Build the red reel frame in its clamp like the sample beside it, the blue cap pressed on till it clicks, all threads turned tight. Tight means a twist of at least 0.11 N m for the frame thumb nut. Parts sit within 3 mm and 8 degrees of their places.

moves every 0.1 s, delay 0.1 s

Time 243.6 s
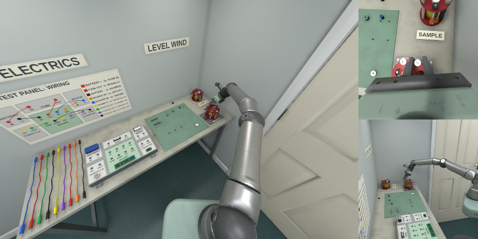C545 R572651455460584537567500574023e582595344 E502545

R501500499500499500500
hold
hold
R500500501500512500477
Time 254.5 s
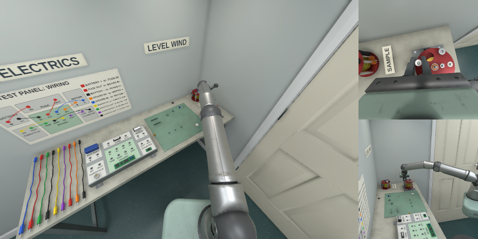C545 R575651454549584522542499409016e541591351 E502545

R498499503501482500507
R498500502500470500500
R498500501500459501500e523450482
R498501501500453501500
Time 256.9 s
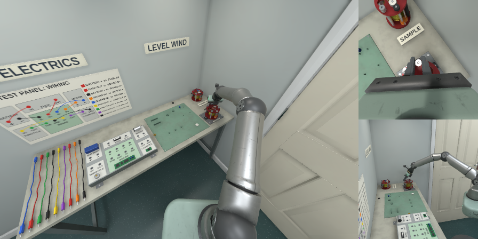C545 R573652455501584554600500498016e571569340 E502545

R502499499500549500500
R502499499500549500500
R501498500500543500500
R500498500501535499500
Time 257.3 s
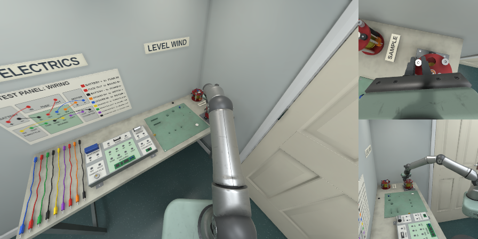C545 R574652454538584538572500430015e544574346 E502545

R499498501501524499500
hold
R498498502501495500510
R498498503501481500508
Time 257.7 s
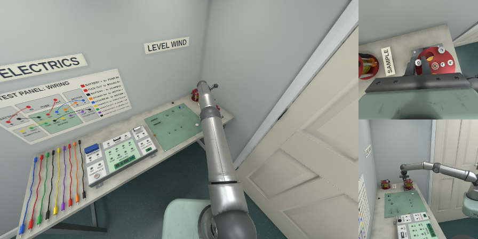C545 R575652454549584523543499410016e541589350 E502545

R498500502500470500500
R498502501500460500500e523453483
R497502501499453501500
R497501501499450501500
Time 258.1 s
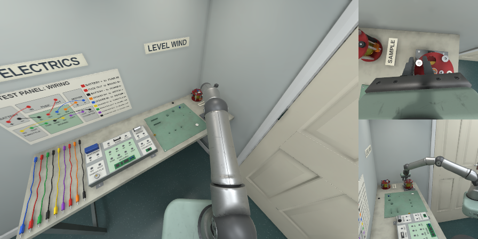C545 R574652455536584541575500434023e546573345 E502545

R497501501500450500500
R497500501500452501500
R497500500500452501500
R498499500500451501500
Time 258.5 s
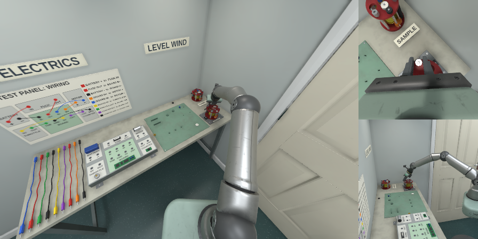C545 R572652455495584553599499511023e578573339 E502545

R500499500500453501500
R501501500500461501500
R500502499500470501500
R500502498500483501500
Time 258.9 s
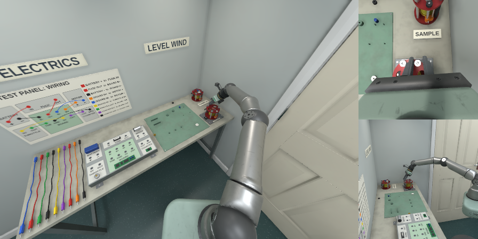C545 R572651455466584541576499565023e585589341 E502545

R500502499500496501477
R501500500500511500500
R502500502500524499500
R503500503500536500500
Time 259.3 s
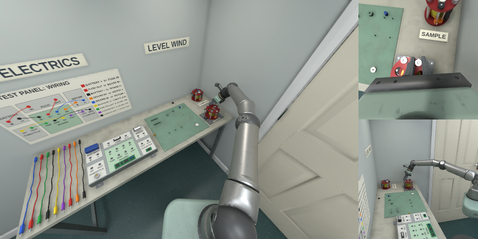C545 R571651455463584540574500567016e585588341 E502545

R504500501500545500500
R504501500500549500500
R504501499500549500500
R503501499500549500500
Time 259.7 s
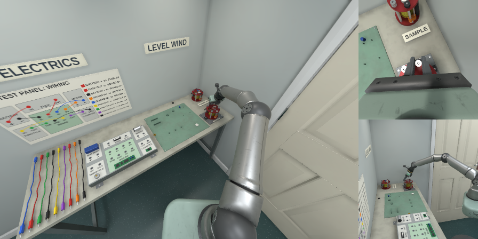C545 R572652456491584553599500516017e577572339 E502545

R503501498500549501500e434498513
R502500498500550501500
R502500499500551500500
R501500499500544500500
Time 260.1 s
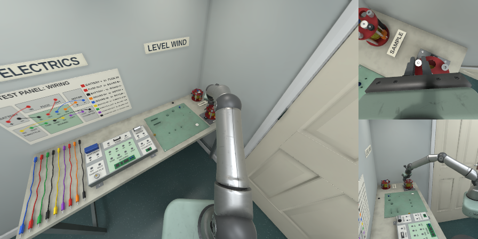C545 R574651455530584545584500445017e549570344 E502545

R500500500501535500500
R499500500501524500500
R498500501501511500500
hold
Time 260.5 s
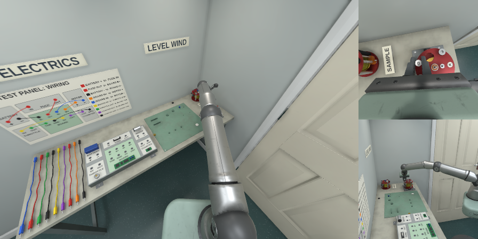C545 R575651454550584522543499410016e542592351 E502545

hold
R497500502501488501510
R497500503501476501508
R498501501500466500500
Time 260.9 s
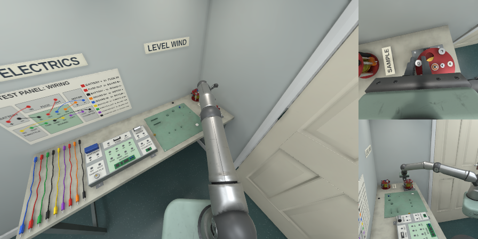C545 R574651455546584529553500415026e542581348 E502545

R499502501500455500500e532454482
R498500500500450501500
R498501501500450501500
R496501501500450500500
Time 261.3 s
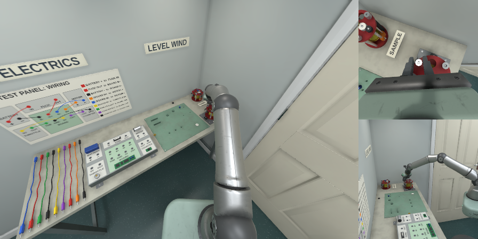C545 R574652455523584549591500458024e554568343 E502545

R496500500500451500500
R498500500500453501500
R500499500500458501500
R502500499500467501500
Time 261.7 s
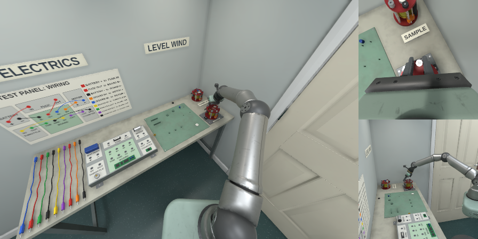C545 R572652455480584550593499537024e585580339 E502545

R501500499500482501500
R500501499500495500476
R500500500500500500500
hold
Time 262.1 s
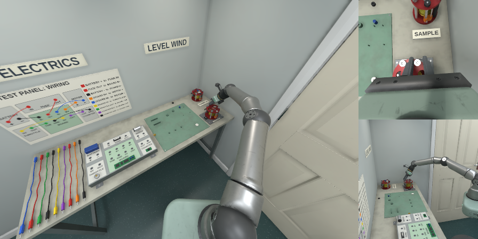C545 R572651455469584545582500557020e587585340 E502545

R502500501
R502500501500505500500
R502500502500518500500
R502501502500531499500
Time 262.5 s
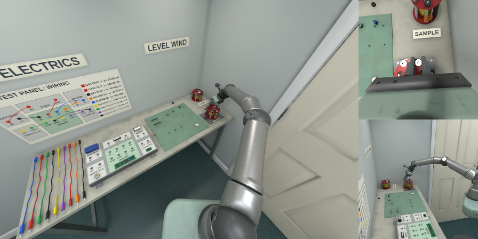C545 R572651455471584546585500552016e586581339 E502545

R503501501500542499500
R503501500500545500500
R503500499500535501500
R501500499500523501500
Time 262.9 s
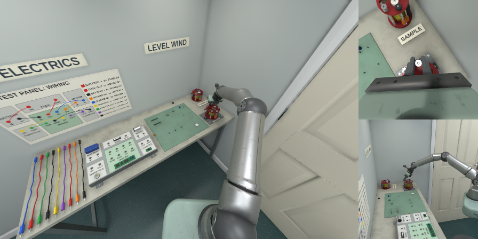C545 R573652456500584555600499502017e572569340 E502545

R501500499500518501500
R501500499499517501500
R500500499499516501500
R500500499500517500500
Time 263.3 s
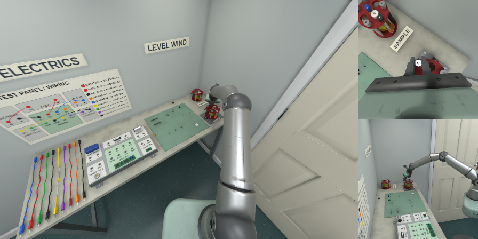C545 R573652455517584551595500469016e557567342 E502545

R501501499500525500500e473510508
R502501499500539500500
R501500499500545500500
R500500499500539500500
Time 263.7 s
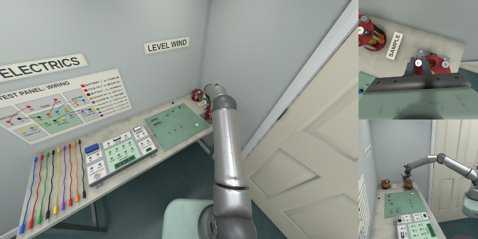C545 R575652455538584538572499430017e543578347 E502545

R499500500501530500500
R498500500501517500500
hold
R497501501
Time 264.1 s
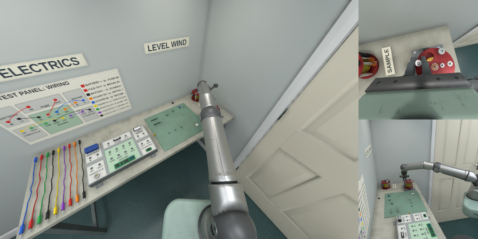C545 R575651454550584522542499409016e542592351 E502545

hold
R500500500500500500500
hold
hold
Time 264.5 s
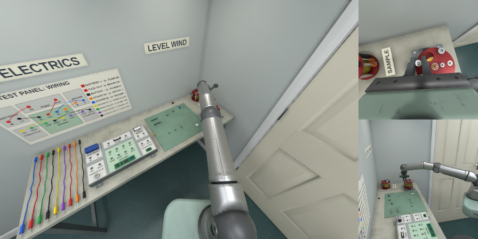C545 R575651454550584523542499409016e542591351 E502545

hold
R500500500
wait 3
R500500500500500500510
R499500500500500500508
R497501501
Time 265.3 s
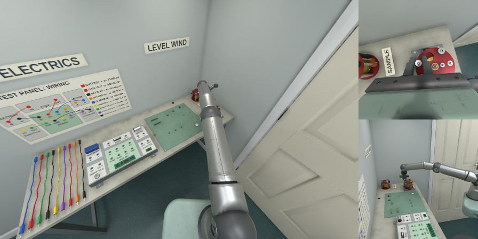C545 R575651454550584523542500409026e542591351 E502545

R496495501500501500500
R498487500
R490485494500500501500
R474491485500501503500
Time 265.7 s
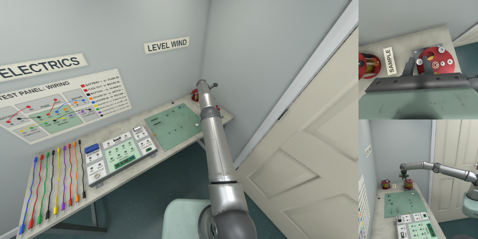C545 R574649454550584522541500409024e542591351 E502545

R461497478499502504500
R456502475498502504506
R455506475498502504500
R454506474499502504500
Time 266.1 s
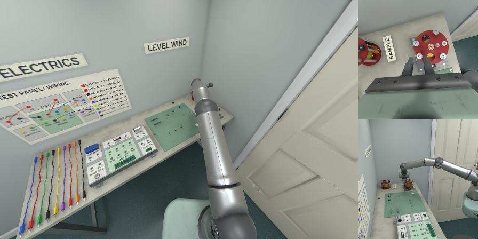C545 R557647444545587520539501408030e530573344 E502545

R454507474499502504500
R454507474498502505500
R454508474498502505500
R455507474498502504500
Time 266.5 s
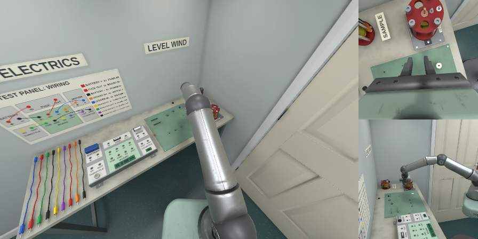C545 R537650433540590517537501407030e520565338 E502545

R454507474498502504500
R455508474499502504500
R455508475499502504500
R454508475498502504500
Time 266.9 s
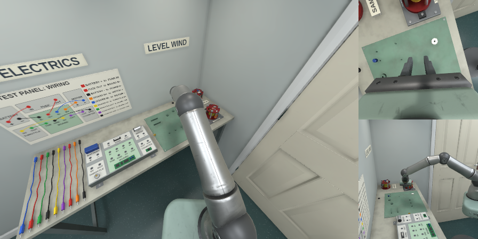C545 R519653422536592515534502406030e514561333 E502545

R455508474498502504500
R455508474498502504500
R454508474498502504500
R455509474498502504500
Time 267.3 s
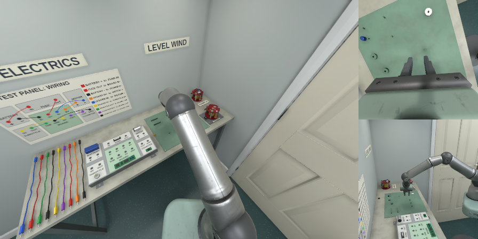C545 R496657409530595511531501405030e504559327 E502545

R455508475498502504500e488500492
R455508475498501504500
R456510475499501504500
R457510476499502504500
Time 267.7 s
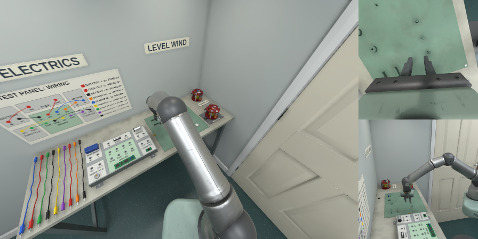C545 R479661399525596508529500404030e499560324 E502545

R463511479498502504500
R472512484
R482512490499501502500
R492512496
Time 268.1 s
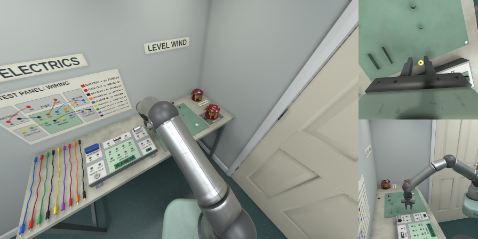C545 R463666390521598506526500404030e493562321 E502545

R500509500
hold
hold
R500501500
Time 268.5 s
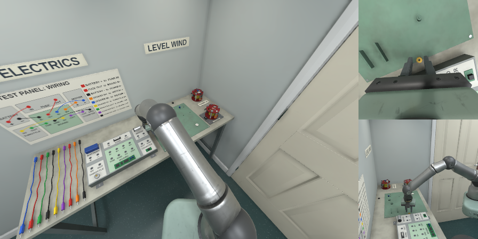C545 R461669389520598505526500403030e492564322 E502545

R499506500
R499511500
R500511500
R500508500
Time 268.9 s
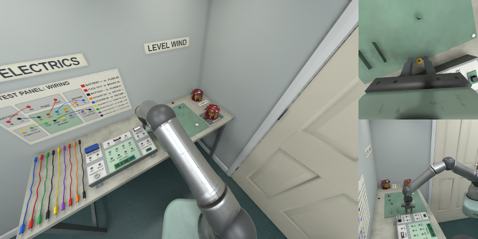C545 R461672389520598505526500403030e491566322 E502545

R500505500
hold
hold
R500500500500500500470
hold
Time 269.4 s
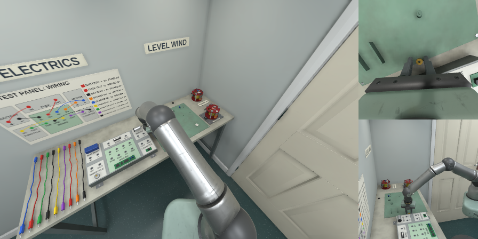C545 R461674389520598505526500403030e491567323 E502545

hold
hold
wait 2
R500491500
R503483501500499500500
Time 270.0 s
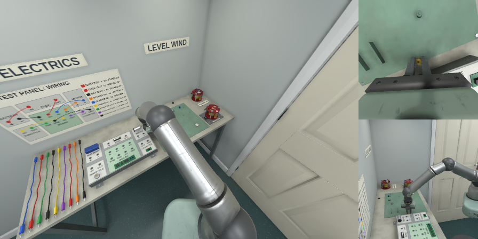C545 R461674389520598505526500403015e491566322 E502545

R516480507500495500500
R531481515500491500500
R540483519499488501500
R543485520499487501500
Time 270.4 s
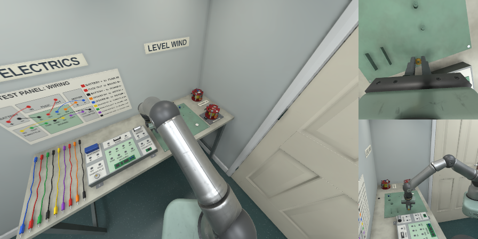C545 R468666392519598507533500405015e496561322 E502545

R546487521499486501500
R546488521499486501500
R545488522500486501500
R546488522500486500500
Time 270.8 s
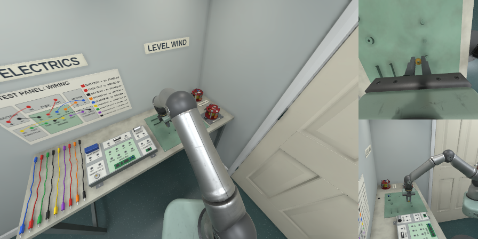C545 R490659403515598509554499416015e512554327 E502545

R546489521500486500500
R545489521500486501500
R545489521500486501500
R546489522500486500500e535500508
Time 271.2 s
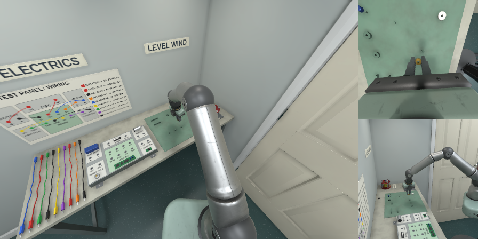C545 R507655411513598512569500428015e523552329 E502545

R546490522500486500500
R546490521500486500500
R546490521500486500500
R546490522501486500500
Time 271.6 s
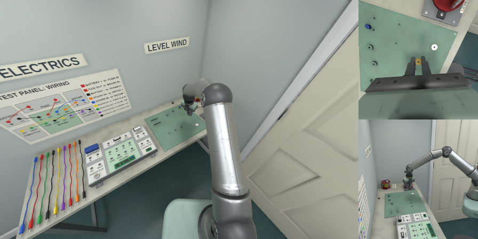C545 R528650421510599514583500444015e537552333 E502545

R546491522501486500500
R546491521501486500500
R546491521501486500500
R546491521501486499500
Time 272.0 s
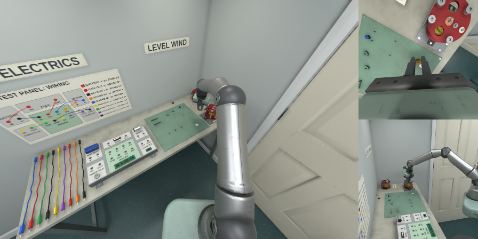C545 R551645432506598517594501466015e554558337 E502545

R545492521501487499500
R542494520502487499500
R535498517502489499500
R526502513501492500500
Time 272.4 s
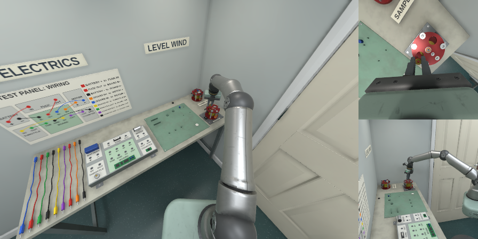C545 R570642441503598520599500485015e563568341 E502545

R515508507500496500500
R505510502
R499506500
hold
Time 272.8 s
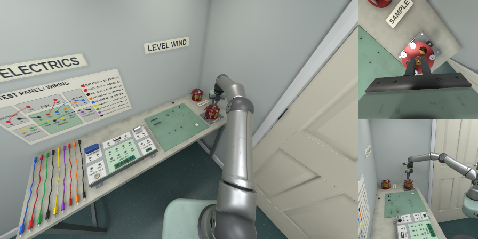C545 R575645443502598520600500491015e565572343 E502545

R500500500
hold
R500501500
R499504499
R499507498
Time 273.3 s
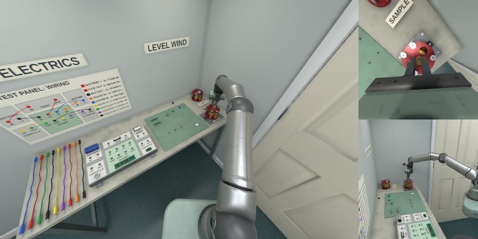C545 R575646443502598520600500491015e565572343 E502545

R500507499
R501506499
R500506500
R500504500
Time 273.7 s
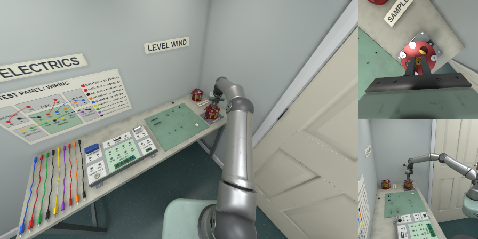C545 R575649443502598520600500491015e566573343 E502545

R500502500
hold
R500500500
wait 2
R500503500
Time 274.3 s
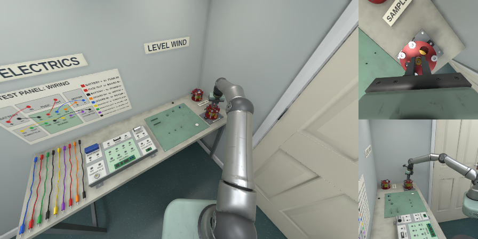C545 R575650443502598520600500491015e566573343 E502545

R500505500
R500506500
R500505500
R500504500
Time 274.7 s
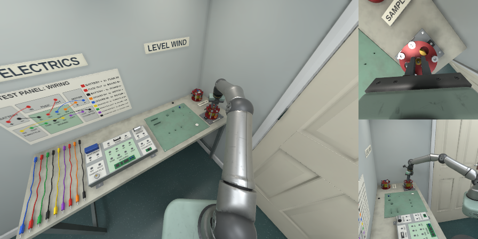C545 R575652443502598520600500491015e566573343 E502545

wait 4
R500501500
hold
hold
R500502500500499500510
R500502500500499500507
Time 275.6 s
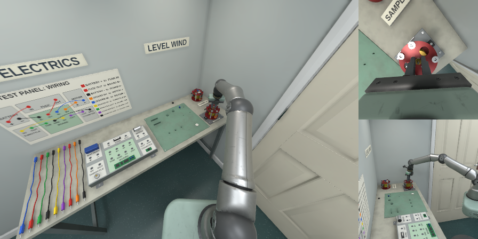C545 R575652443502598520600500491015e566574343 E502545

hold
hold
hold
hold
R500492500
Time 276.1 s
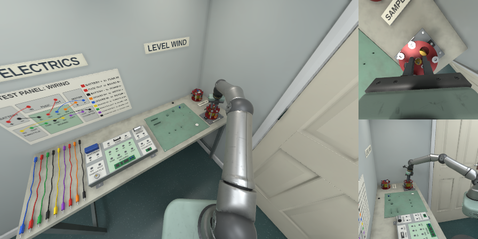C545 R575653443502598520600500492022e566574343 E502545

R499484501501499499500
R491481506503490498500
R482485513505479496500
R475492518507471494500
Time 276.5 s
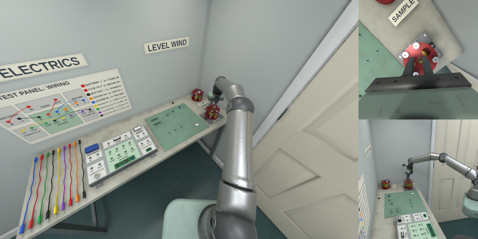C545 R571646445501597525600497507022e565571342 E502545

R471496520508467492540
R469499520509466491540
R470499520510466490540
R471499520510467489517
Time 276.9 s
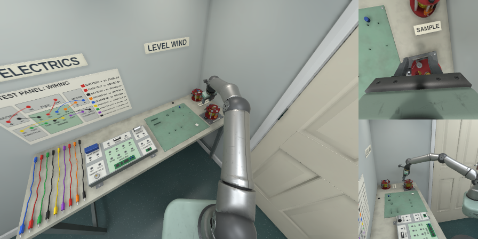C545 R558645454498593537582480554062e562572344 E502545

R470499520510467488500
R469499520510468486500
R470498519511468485500
R470497519511469484500
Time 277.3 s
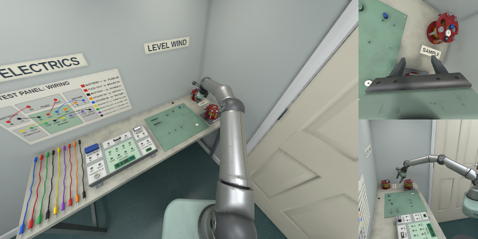C545 R544644463495587550541456580069e558575345 E502545

R471497518511470483500
R470497518512470482500
R471497518512471481500
R470496517512472480500
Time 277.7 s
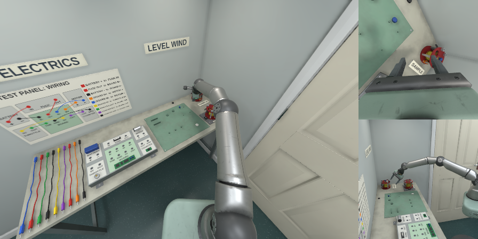C545 R533643470493580560495440580069e554578347 E502545

R470496517512472479500
R471496517512473479500
R471496516513475478500
R471495515513476476500
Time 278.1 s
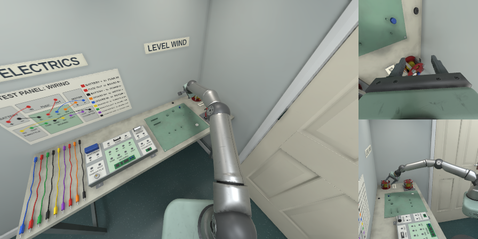C545 R520642477489571570446437555069e548583349 E502545

R471495515513476475500
R472495515513477475500
R471495514514478475500
R472495513514480475500
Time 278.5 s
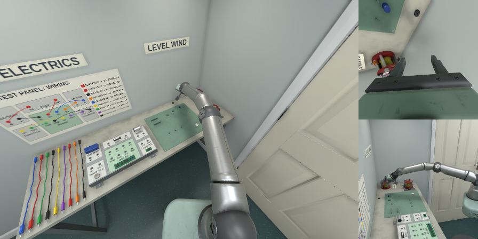C545 R505639484487558580409461513069e538592351 E502545

R474497512513482475500
R478497510511485478500
R483499508509489483500
R489502505506493488500
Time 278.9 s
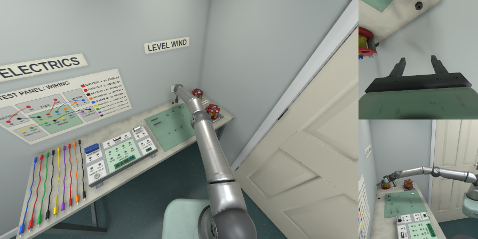C545 R496638488485549586401493487069e530600351 E502545

R493505503503496493500
hold
hold
R500500500
